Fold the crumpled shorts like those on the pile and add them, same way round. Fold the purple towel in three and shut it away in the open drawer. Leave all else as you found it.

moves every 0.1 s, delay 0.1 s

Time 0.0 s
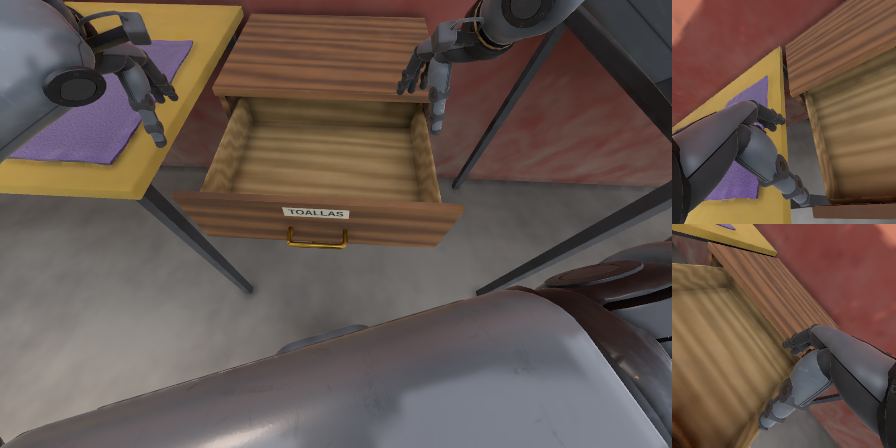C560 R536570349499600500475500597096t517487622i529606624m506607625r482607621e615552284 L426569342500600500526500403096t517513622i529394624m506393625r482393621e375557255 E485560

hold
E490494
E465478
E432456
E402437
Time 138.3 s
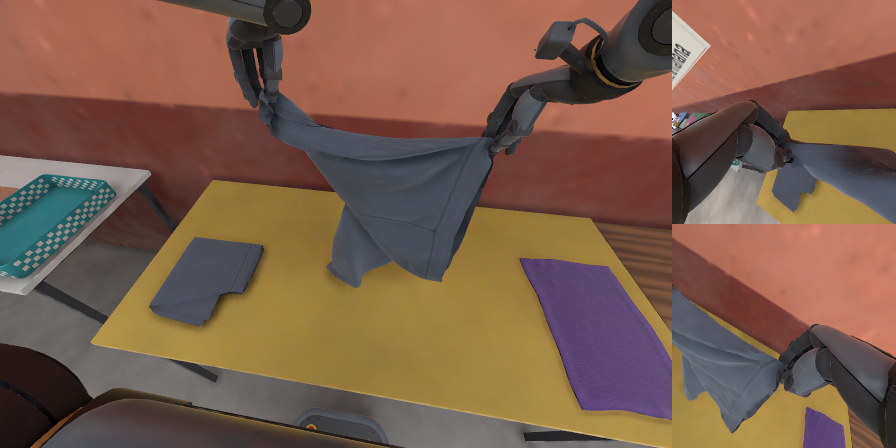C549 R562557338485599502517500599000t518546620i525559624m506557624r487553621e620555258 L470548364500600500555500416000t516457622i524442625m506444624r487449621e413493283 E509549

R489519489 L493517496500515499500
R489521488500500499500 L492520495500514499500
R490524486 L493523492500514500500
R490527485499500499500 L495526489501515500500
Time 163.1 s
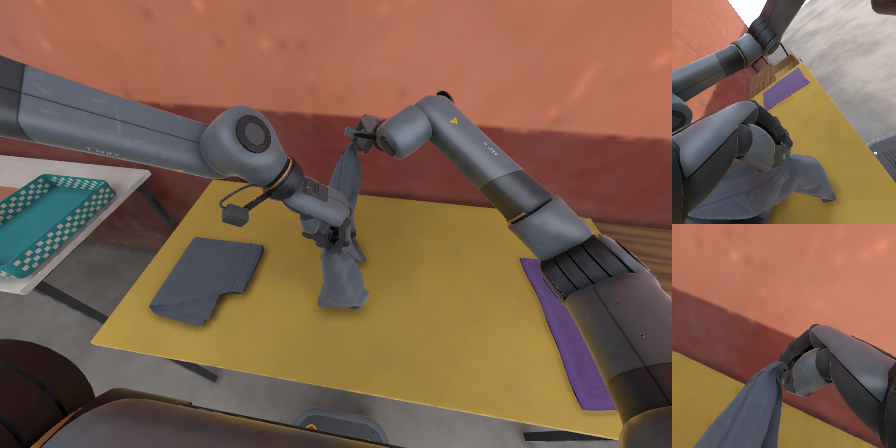C549 R511591396466587536514467593000t518546620i525559624m506557624r487553621e585577291 L493591317500600500400500501000t517452619i524444623m506441624r487445621e399505283 E509549

R473477502506498505500 L473475501e470524475
R472477503506498505500 L472475502t503484492e473527477
R473478503505499505500 L471476502499500500500e478527478
R473479504 L472478502e482524480
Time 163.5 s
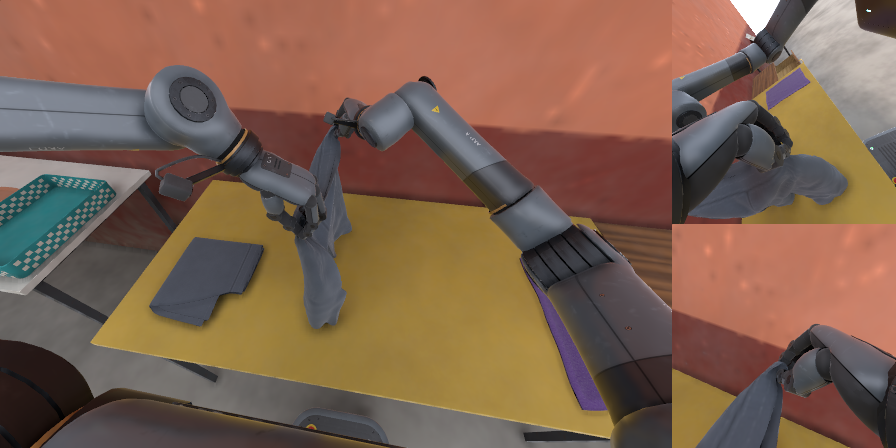C549 R499581398459581542514460591000t518546620i525559624m506557624r487553621e578575295 L480581318500600500400500500000t517452619i524444623m506441624r487445621e385516272 E509549

R474481503502500501500 L474480503500500500500
R476483503 L475482503
R477484503 L477483503500500501500
R478485503e482483508 L478485503
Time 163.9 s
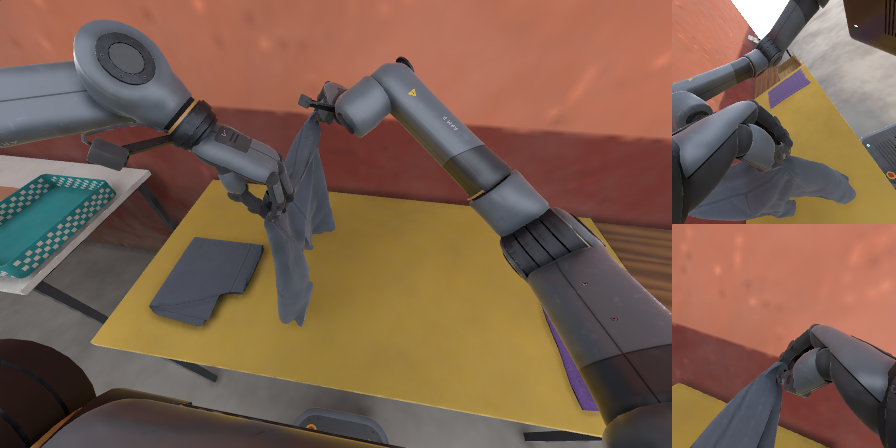C549 R488573399457578544515458589000t518546620i525559624m506557624r487553621e570571299 L468572319500600500400500499000t517452619i524444623m506441624r487445621e379525264 E509549

R479486503e484478508 L479487503
R481488503e485481506 L481488503
R482489503e485482505 L483489503
R484490502e487482504 L484490503
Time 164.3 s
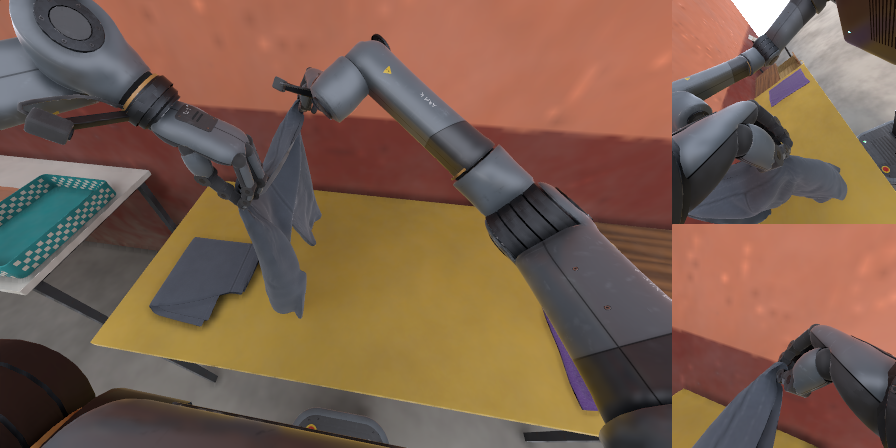C549 R478567401457578544515458589000t518546620i525559624m506557624r487553621e563563302 L459567321500600500400500499000t517452619i524444623m506441624r487445621e377529260 E509549

R486490502e488484503 L486491502
R489492502 L488493501e499501495
R491494501 L490494501
R494496500
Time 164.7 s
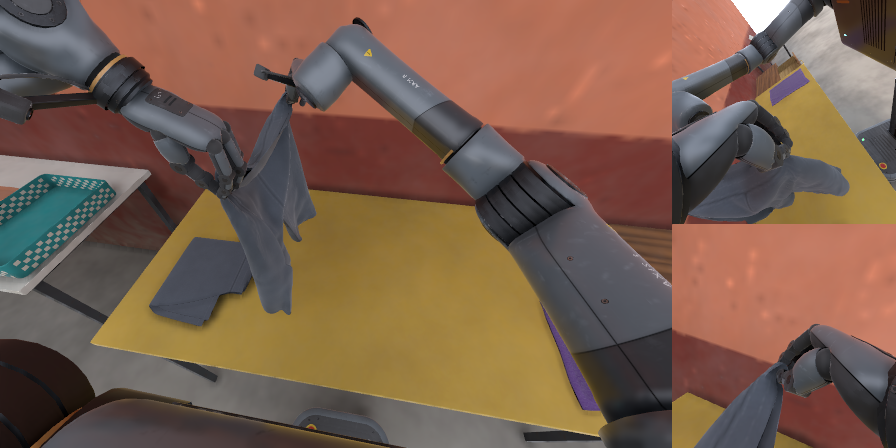C549 R472563402457579544515458589000t518546620i525559624m506557624r487553621e557556303 L453563322500600500400500499000t517452619i524444623m506441624r487445621e377531258 E509549

L499498500
hold
hold
hold
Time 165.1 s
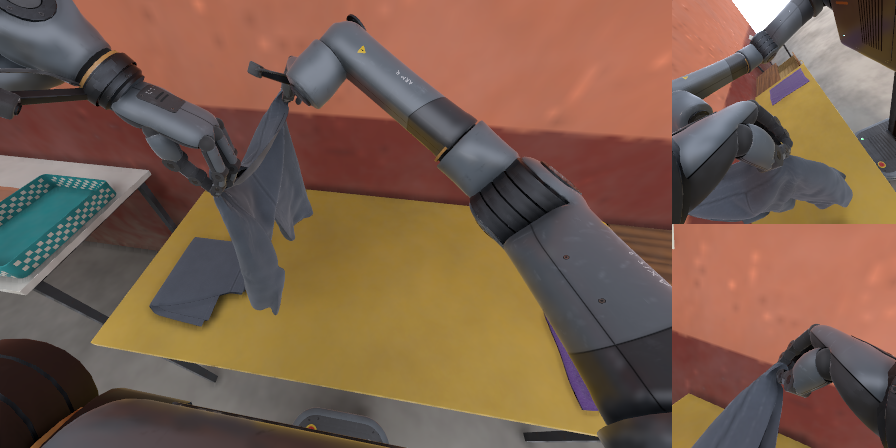C549 R470563402457579544515458589000t518546620i525559624m506557624r487553621e555555304 L451562322500600499400500499000t517452619i524444623m506441624r487445621e376531257 E509549

hold
hold
R500498499
hold
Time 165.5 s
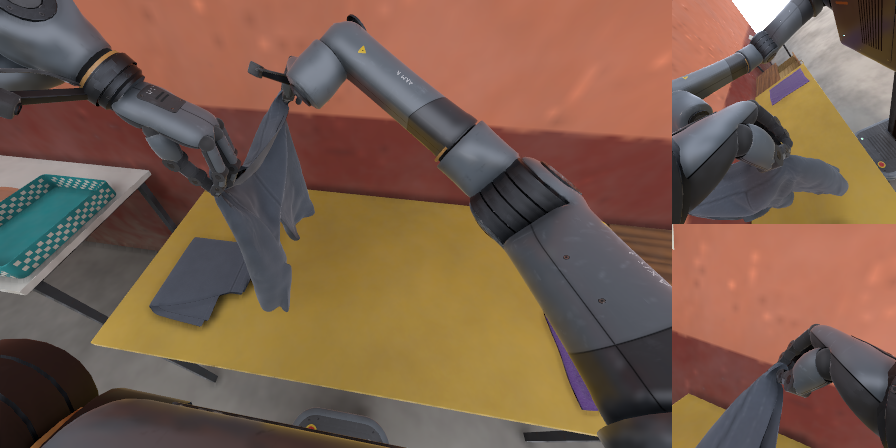C549 R470563402457578544515458589000t518546620i525559624m506557624r487553621e555555304 L451562322499600499400499499000t517452619i524444623m506441624r487445621e376531257 E509549

R500499500 L501499499
hold
hold
hold
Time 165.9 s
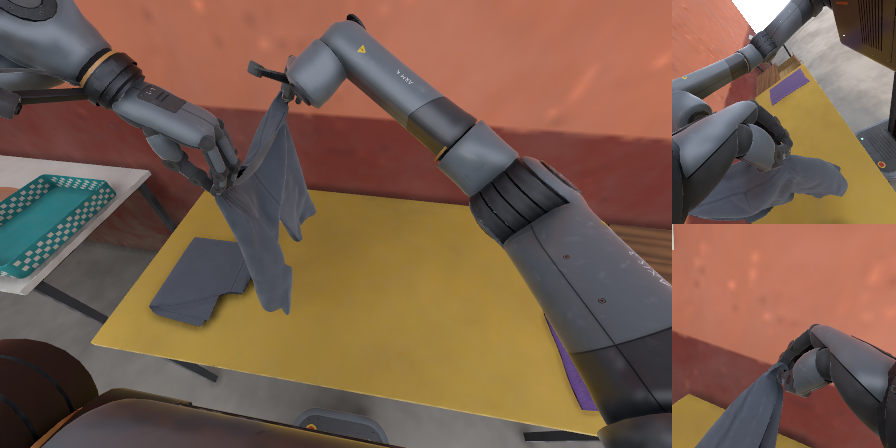C549 R470562402457578544515458589000t518546620i525559624m506557624r487553621e555555304 L451562322499600499400499499000t517452619i524444623m506441624r487445621e376531257 E509549

hold
hold
hold
hold
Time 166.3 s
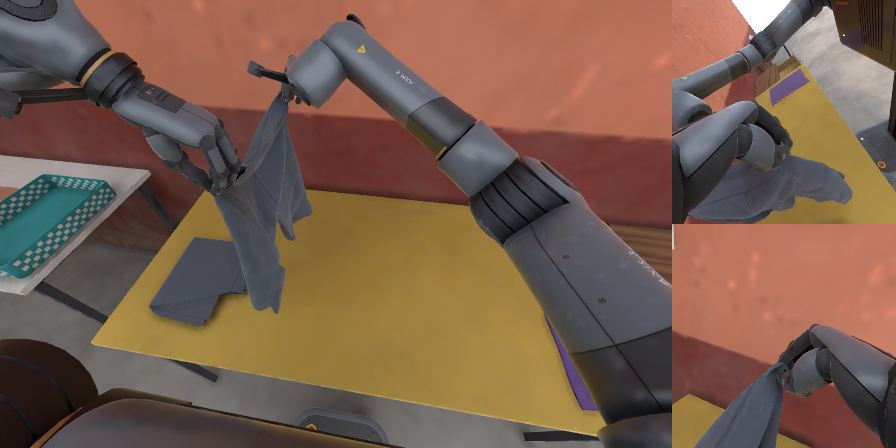C549 R470562402457578544515458589000t518546620i525559624m506557624r487553621e555555304 L451562322499600499400499499000t517452619i524444623m506441624r487445621e376531257 E509549

hold
hold
hold
hold
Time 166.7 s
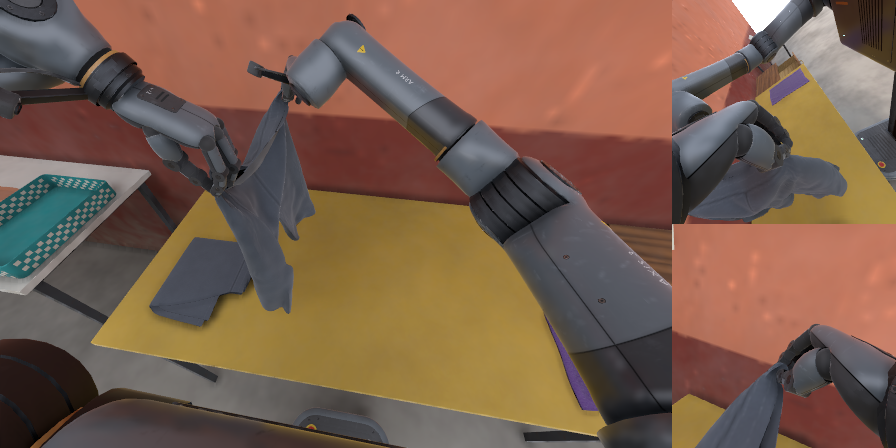C549 R470562402457578544515458589000t518546620i525559624m506557624r487553621e555555304 L451562322499600499400499499000t517452619i524444623m506441624r487445621e376531257 E509549

hold
hold
hold
hold
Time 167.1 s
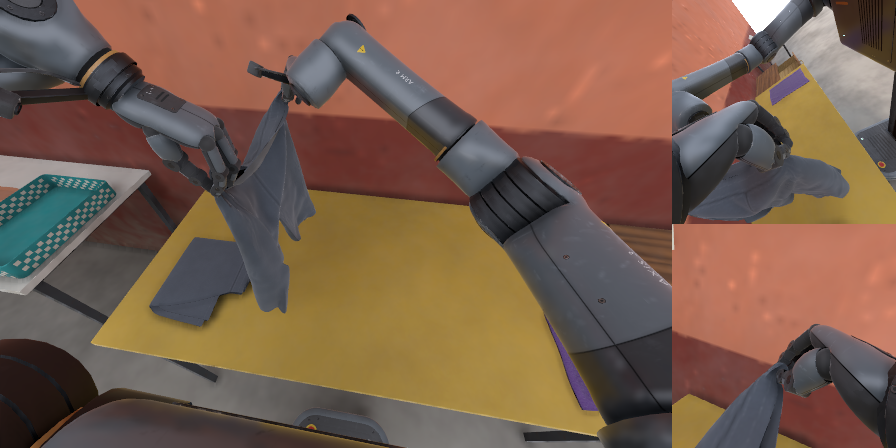C549 R470562402457578544515458589000t518546620i525559624m506557624r487553621e555555304 L451562322499600499400499499000t517452619i524444623m506441624r487445621e376531257 E509549

hold
hold
hold
hold
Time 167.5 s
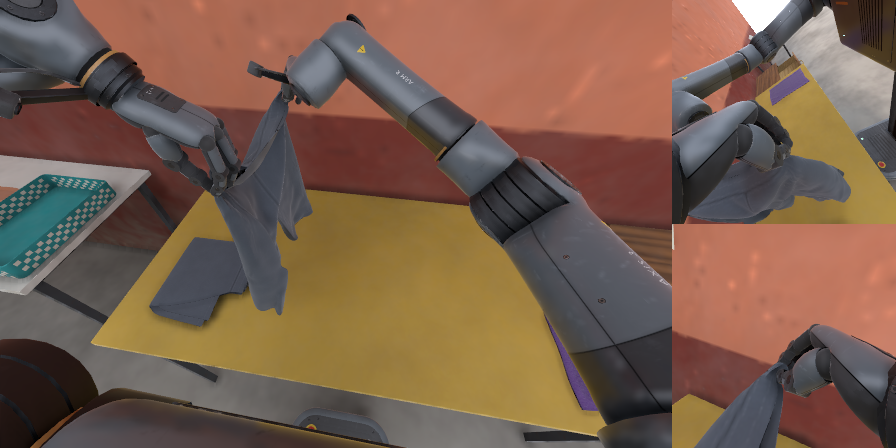C549 R470562402457578544515458589000t518546620i525559624m506557624r487553621e555555304 L451562322499600499400499499000t517452619i524444623m506441624r487445621e376531257 E509549

hold
hold
hold
hold
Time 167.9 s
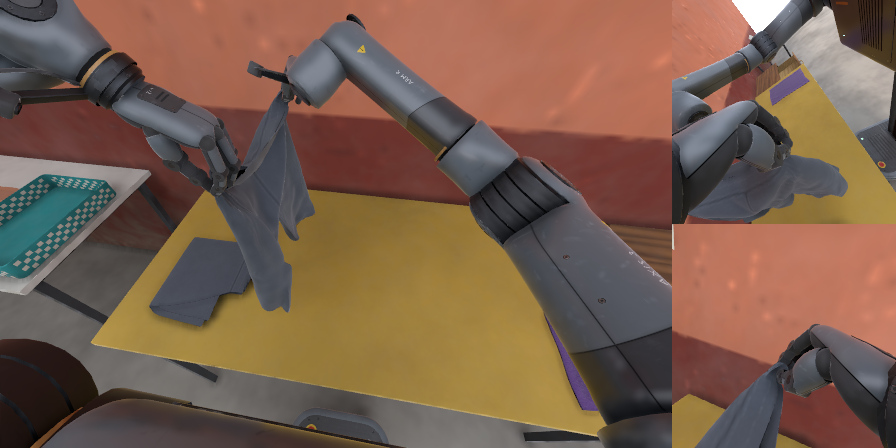C549 R470562402457578544515458589000t518546620i525559624m506557624r487553621e555555304 L451562322499600499400499499000t517452619i524444623m506441624r487445621e376531257 E509549

hold
hold
hold
hold
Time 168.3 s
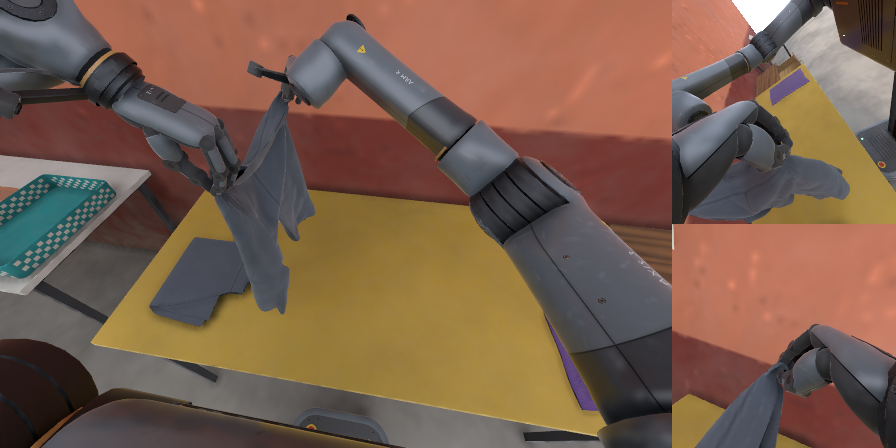C549 R470562402457578544515458589000t518546620i525559624m506557624r487553621e555555304 L451562322499600499400499499000t517452619i524444623m506441624r487445621e376531257 E509549

hold
hold
hold
hold
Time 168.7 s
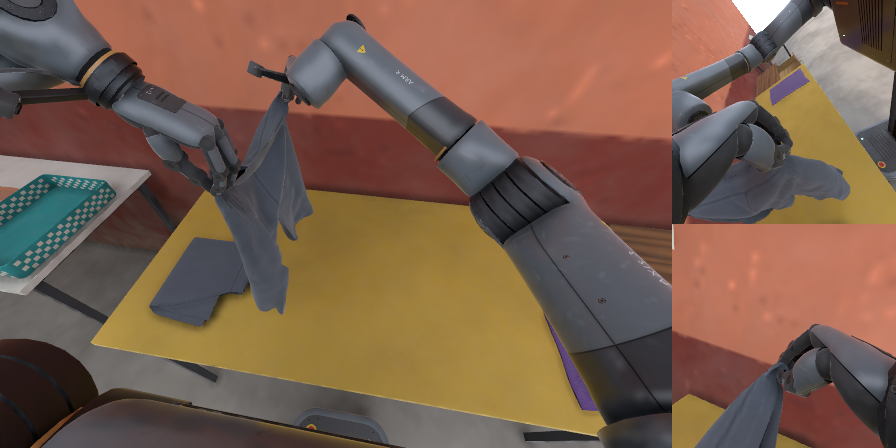C549 R470562402457578544515458589000t518546620i525559624m506557624r487553621e555555304 L451562322499600499400499499000t517452619i524444623m506441624r487445621e376531257 E509549

hold
hold
hold
hold
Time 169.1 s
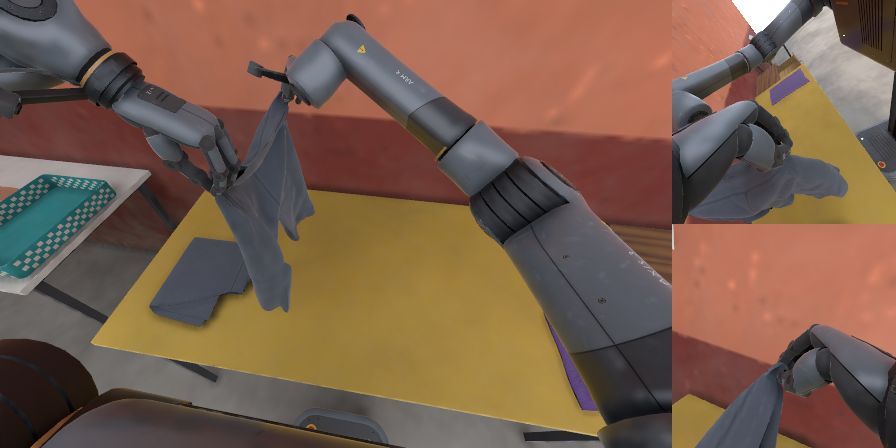C549 R470562402457578544515458589000t518546620i525559624m506557624r487553621e555555304 L451562322499600499400499499000t517452619i524444623m506441624r487445621e376531257 E509549

hold
hold
hold
hold
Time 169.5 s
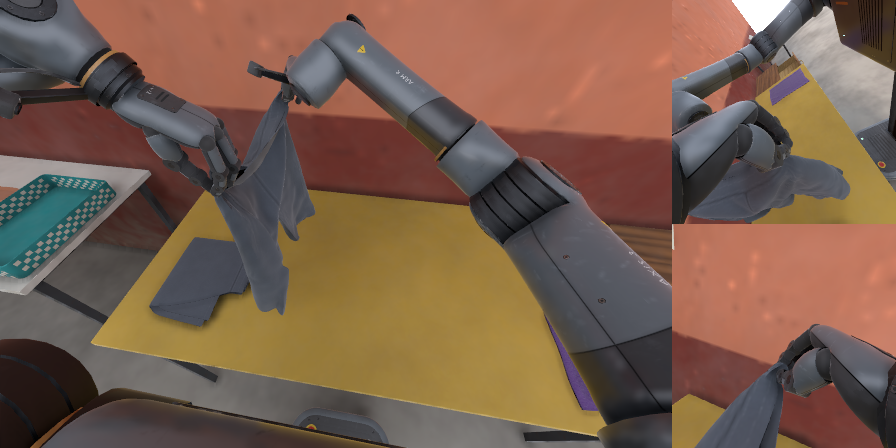C549 R470562402457578544515458589000t518546620i525559624m506557624r487553621e555555304 L451562322499600499400499499000t517452619i524444623m506441624r487445621e376531257 E509549

hold
hold
hold
hold
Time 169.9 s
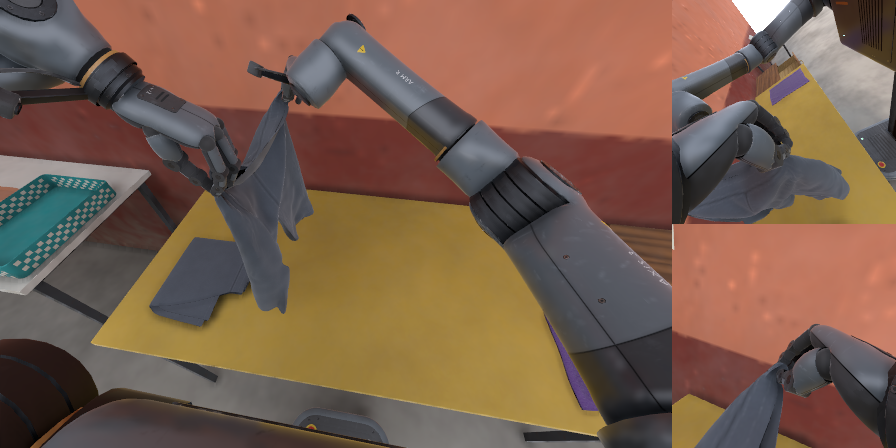C549 R470562402457578544515458589000t518546620i525559624m506557624r487553621e555555304 L451562322499600499400499499000t517452619i524444623m506441624r487445621e376531257 E509549

hold
hold
hold
hold
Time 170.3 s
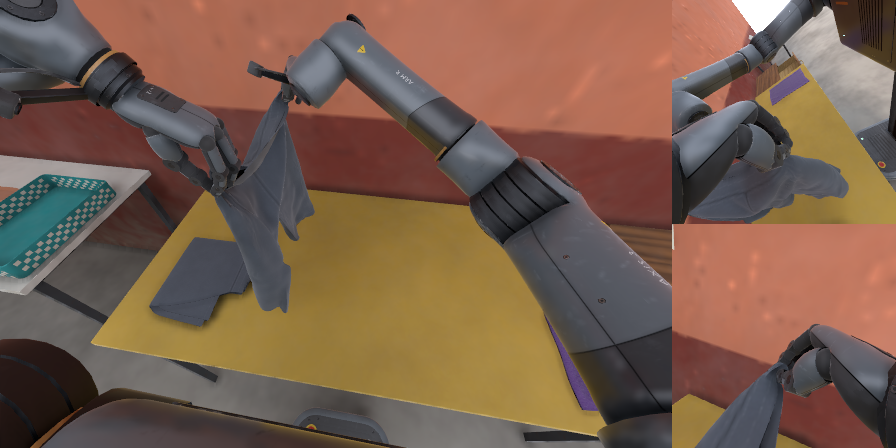C549 R470562402457578544515458589000t518546620i525559624m506557624r487553621e555555304 L451562322499600499400499499000t517452619i524444623m506441624r487445621e376531257 E509549

hold
hold
hold
hold
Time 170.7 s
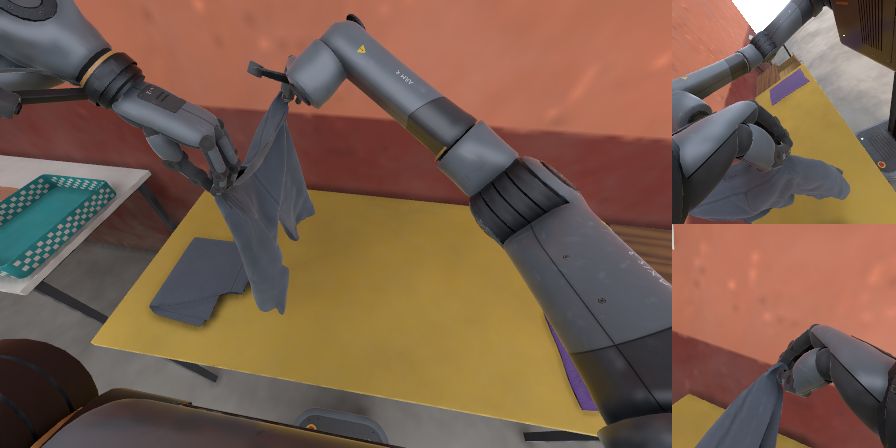C549 R470562402457578544515458589000t518546620i525559624m506557624r487553621e555555304 L451562322499600499400499499000t517452619i524444623m506441624r487445621e376531257 E509549

hold
hold
hold
hold
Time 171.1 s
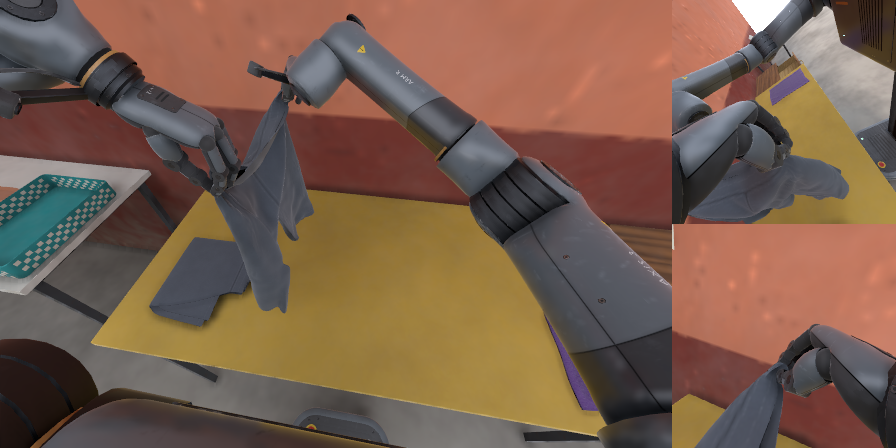C549 R470562402457578544515458589000t518546620i525559624m506557624r487553621e555555304 L451562322499600499400499499000t517452619i524444623m506441624r487445621e376531257 E509549

R502503499 L502504498
R504508499e506499500 L505508497
R506512500e508498500 L507511497500501500500
R506512500500500499500 L509512497
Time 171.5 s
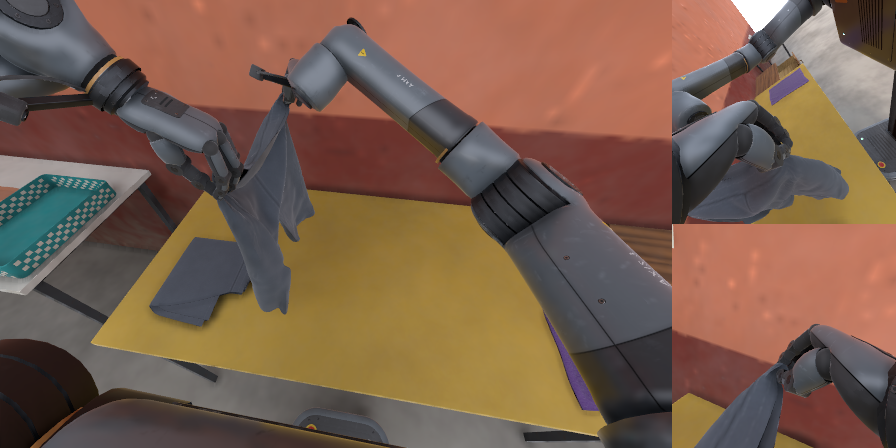C549 R470564402457579544515458589000t518546620i525559624m506557624r487553621e557555304 L452564322499600499400499499000t517452619i524444623m506441624r487445621e376531257 E509549

R507514500 L510515496
R508516500500501499500 L511516495501501500500
R509518499 L512518495
R510520499 L513519495500501499500
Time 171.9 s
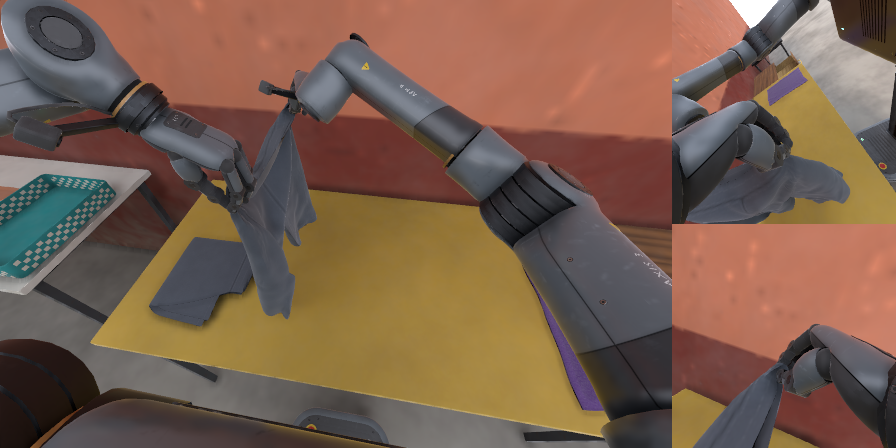C549 R473570402458579545515458589000t518546620i525559624m506557624r487553621e559556303 L456570320499600500400499501000t517452619i524444623m506441624r487445621e376531258 E509549

R512521499500500499500 L515520494500501499500
R514522499 L517521494
R515523499499501498500 L519523494500501500500
R518524499498501498500 L520524494
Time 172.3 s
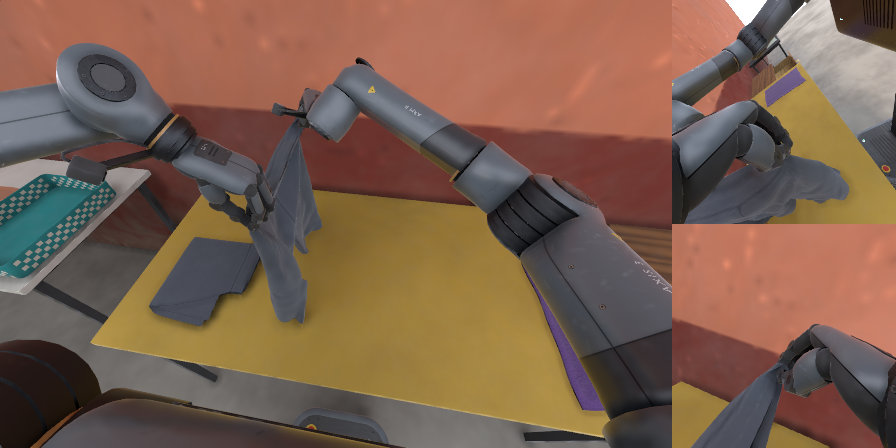C549 R478579402459580545515458589000t518546620i525559624m506557624r487553621e564561302 L462579318500600500400500502000t517452619i524444623m506441624r487445621e377529260 E509549

R521524499498501498500 L523525494500501500500
R523525498498501498500 L526525494
R526526497498502497500e516514493 L527526494500501500500
R528526497498502497500 L528526494e512495529
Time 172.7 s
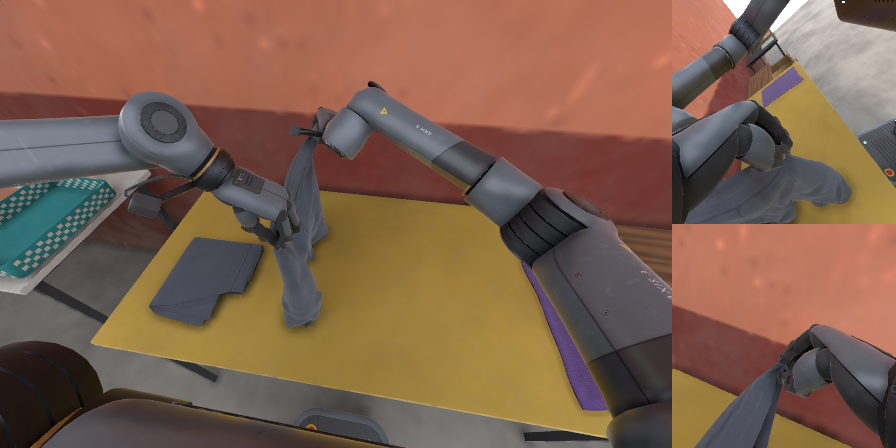C549 R486590401462582543515460590000t518546620i525559624m506557624r487553621e570565300 L472590316500600500400500503000t517452619i524444623m506441624r487445621e380525268 E509549

R529526497498501497500 L529526493500501499500e514497531
R529525496499501497500 L530525493
R529524496498501498500 L530525494500501500500
R530524495498501498500 L530525494
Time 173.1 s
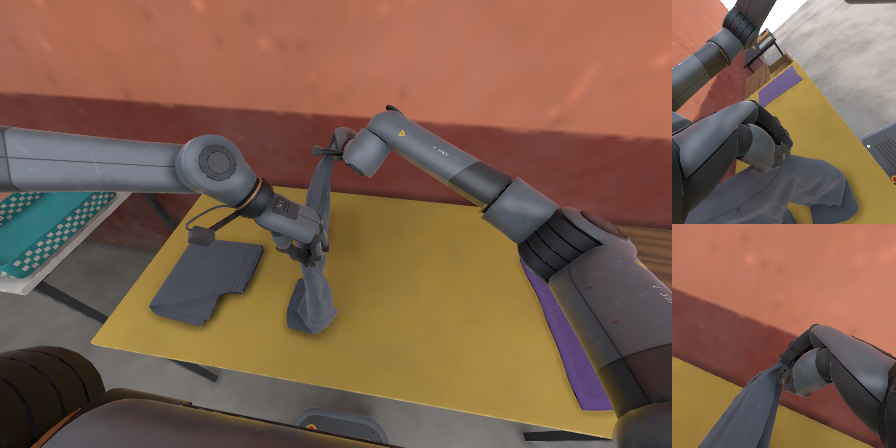C549 R498602399467585541515461591000t518546620i525559624m506557624r487553621e578570296 L484602314500600500400500504000t517452619i524444623m506441624r487445621e387523282 E509549

R531525495498501497500 L530525494500501500500
R532525495498502497500 L530525495500502500500
R530524496498502498500 L530525495
R530525496498501498500 L530525495
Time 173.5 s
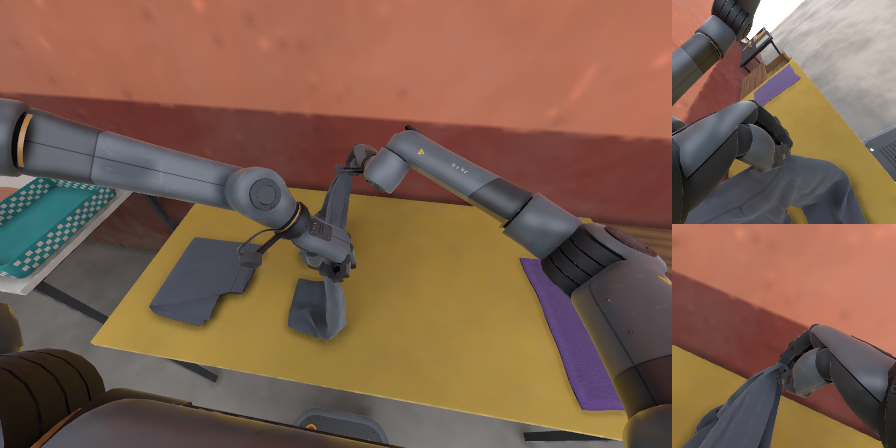C549 R511613397471587539515464592000t518546620i525559624m506557624r487553621e585573292 L497613312499600500400499506000t517452619i524444623m506441624r487445621e399522297 E509549

R529526495498501497500 L529525495500501499500
R528526495498501497500 L528526495
R527526496 L527527495500500497500
R527527496499501498500 L526528495500500496500
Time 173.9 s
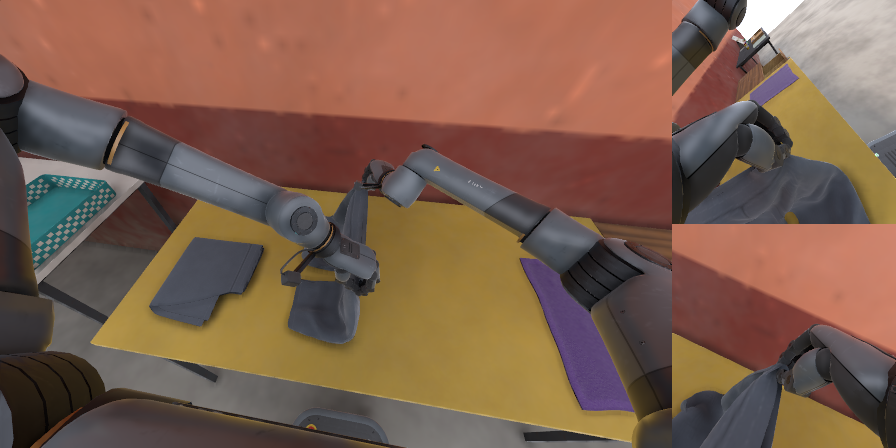C549 R523624394474589537515466593000t518546620i525559624m506557624r487553621e591576288 L509624311500600500400500508000t517452619i524444623m506441624r487445621e414525309 E509549

R527529496498501498500 L526528496500500495500
R525529496 L525529496500500494500
R525529496498500499500 L525530496500500494500
R525529496498501498500e503513491 L525530496500500495500
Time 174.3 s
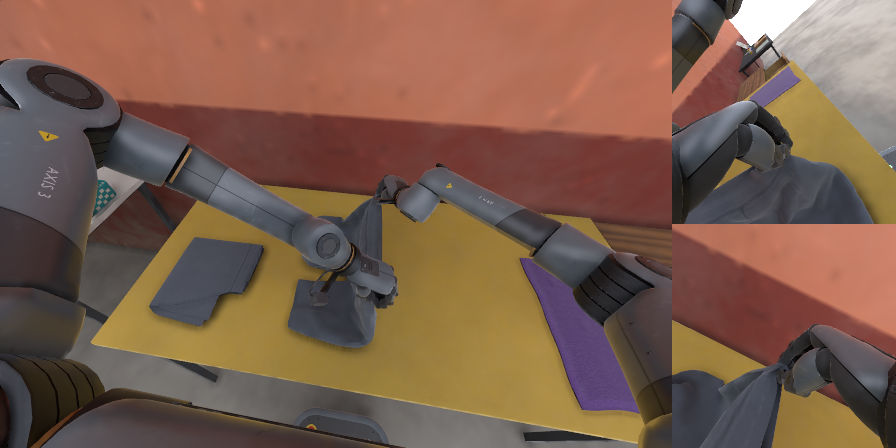C549 R535636393476591535516468593000t518546620i525559624m506557624r487553621e595579284 L521636309507600499401507508000t517452619i524444623m506441624r487445621e424536317 E509549

R524529496e502515490 L525530496500500495500
R524530496499501499500e502510492 L525530496500500494500
R525529496498500498500e501506496 L524530496500499494500
R525529496498500498500 L524530496500500495500
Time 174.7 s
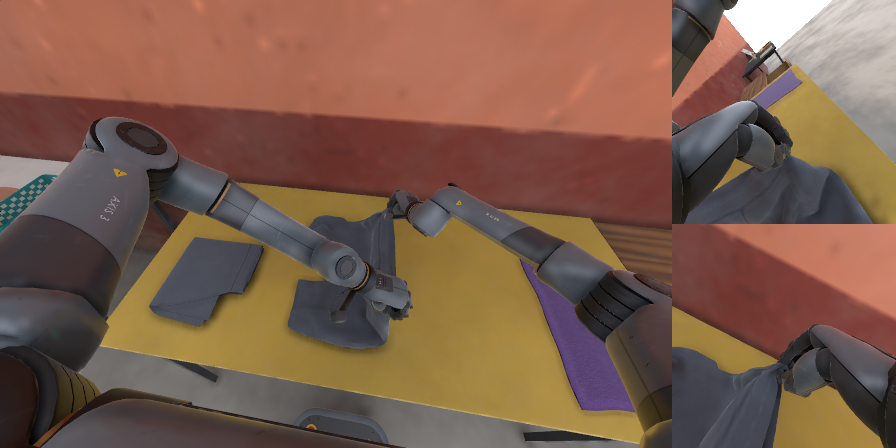C549 R546649391479592533516469594000t518546620i525559624m506557624r487553621e596583280 L532649307514599499401514508000t517452619i524444623m506441624r487445621e431553320 E509549

R525528496499501499500 L525529496500500495500
R526527496499501499500 L526528496500500494500
R527527495498501499500 L526527496500500494500
R527525496498501498500 L526527496500500495500
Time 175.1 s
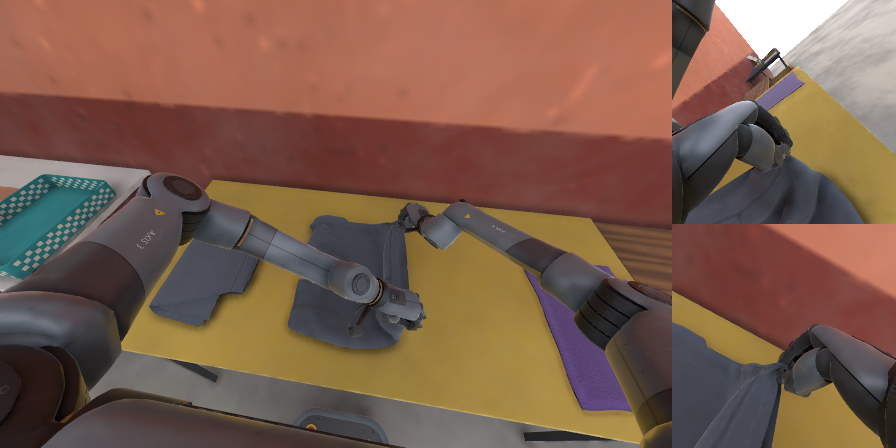C549 R557662389481593531516472595000t518546620i525559624m506557624r487553621e596585279 L543662305522598498403522508000t517452619i524444623m506441624r487445621e435574317 E509549

R527524495498500498500 L527525497500499495500
R527522495498500499500 L528523496500499495500
R528519496498501499500 L527520496500500495500
R527517496 L526518496501500495500
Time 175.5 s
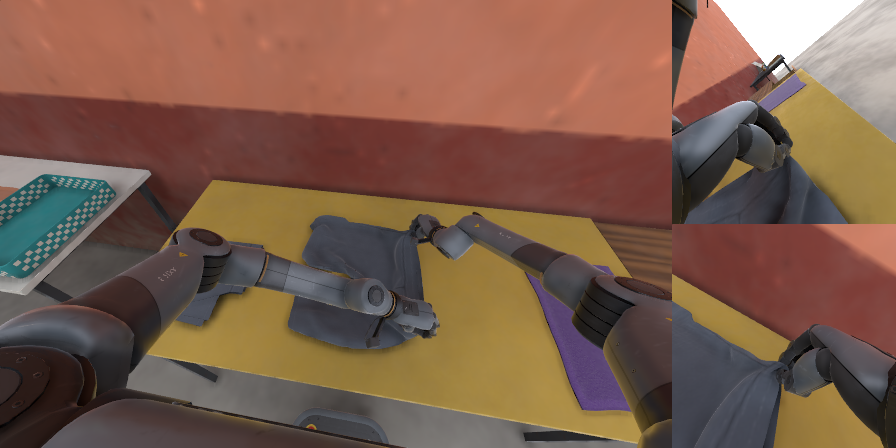C549 R569673387483594528516474595000t518546620i525559624m506557624r487553621e595584280 L555672303528596497404528507000t517452619i524444623m506441624r487445621e440594307 E509549

R526515496498500499500 L526517497501500495500
R525513496498500499500 L525515497500500495500
R526509498 L523513497500499496500
R524511496498500499500 L522511497500499497500
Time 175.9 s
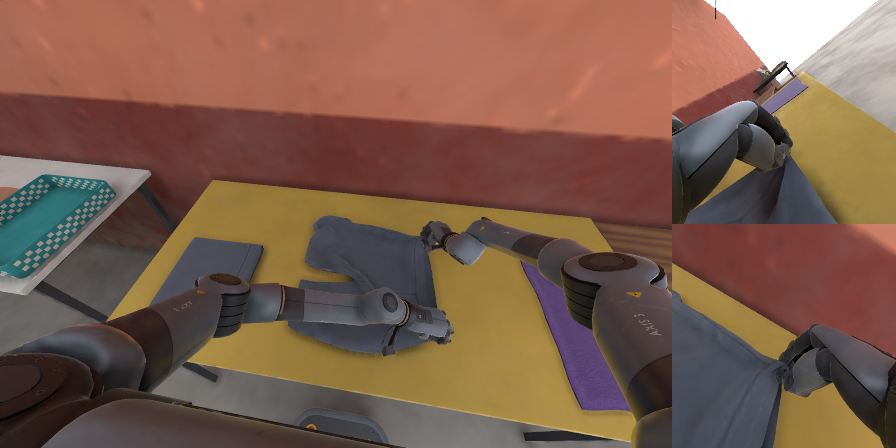C549 R580680385484595526516476596000t518546620i525559624m506557624r487553621e590579287 L566680301535594497407535508000t517452619i524444623m506441624r487445621e448608294 E509549

R521509497498500499500 L521509496500500497500
R519508497498501499500 L519509497501500497500
R517508496 L516508497501500497500
R515506497499500499500 L515506497500500497500
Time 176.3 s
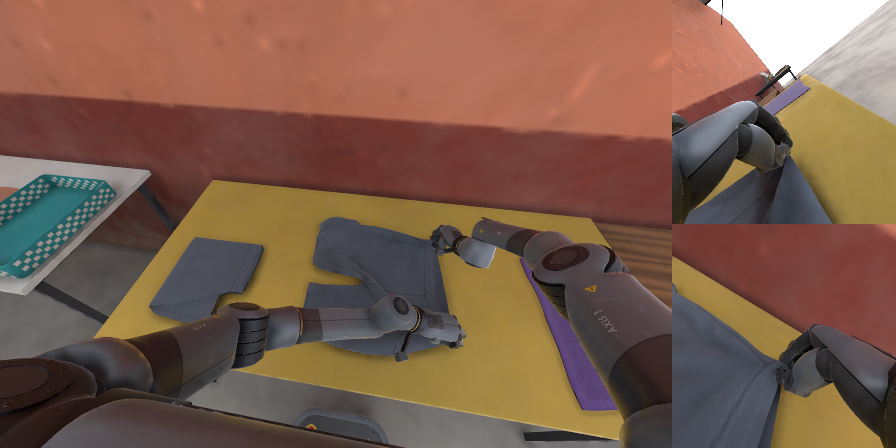C549 R589684384485596524516478596000t518546620i525559624m506557624r487553621e583581290 L575684300539592497408539507000t517452619i524444623m506441624r487445621e458614284 E509549

R513506497499500498500 L513505498
R511504498 L511504498500499499500
R507502499 L506503499
R502501500
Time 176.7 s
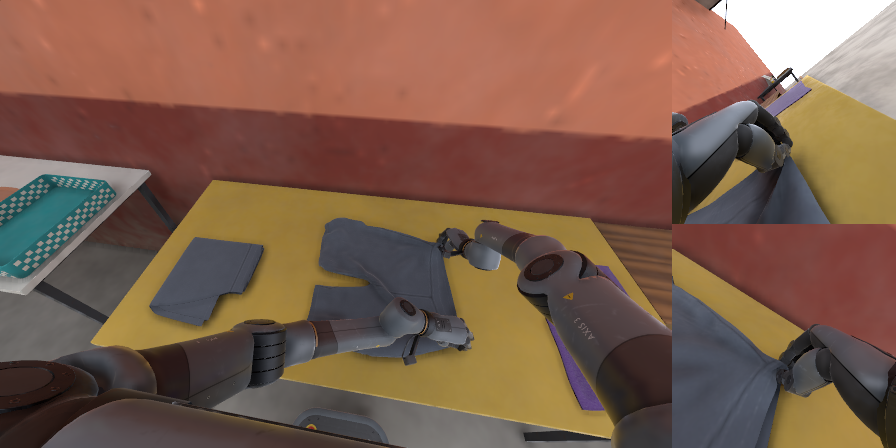C549 R595687383486596523516479596000t518546620i525559624m506557624r487553621e580585290 L581686299542591497409542507000t517452619i524444623m506441624r487445621e466615278 E509549

R500501500499500500500
R500500500
hold
hold
